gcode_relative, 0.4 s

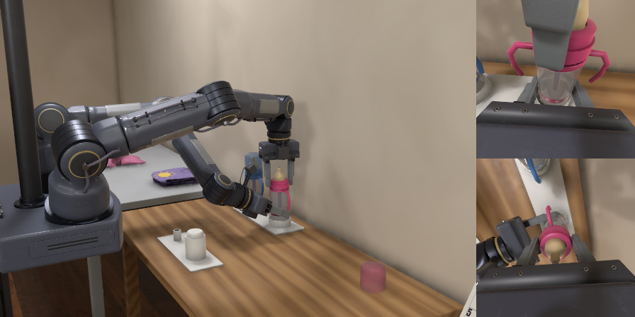R 654 -78 141, 0 0 -100, 98 -19 0, 58. L 655 -82 50, 90 -1 -44, -1 -100 1, 56. Base. Camera -165 -1463 595, 43 87 -23, 89 -45 -2

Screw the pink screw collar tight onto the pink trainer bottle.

T1 G91 G1 X-0.1 Y0.1 Z-0.1 A0.0 B0.1 C-33.5 S51.8
T2 G91 G1 X0.0 Y0.0 Z0.0 A0.0 B0.0 C0.0 S48.7
